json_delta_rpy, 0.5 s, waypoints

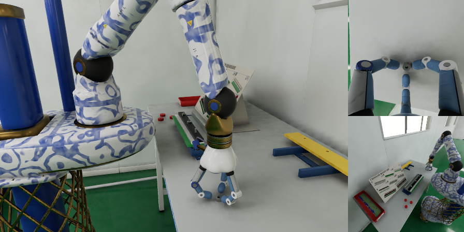R 358 -253 9, 0 0 -100, 99 -13 0, 31, tips 0 -23 132, 20 12 132, -20 12 132. Base. Camera 165 -772 406, 16 94 -30, 98 -18 -4

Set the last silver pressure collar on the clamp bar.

{"arm": {"position": {"x": 0.3, "y": -0.1, "z": -11.7}, "rotation": {"roll": 0.0, "pitch": 0.0, "yaw": 0.1}, "grip": 0.21, "thumb": {"thumb_x": 0.0, "thumb_y": 0.6, "thumb_z": 0.0}, "index": {"index_x": 0.1, "index_y": -0.2, "index_z": -0.1}, "middle": {"middle_x": 0.0, "middle_y": 0.1, "middle_z": -0.1}}}
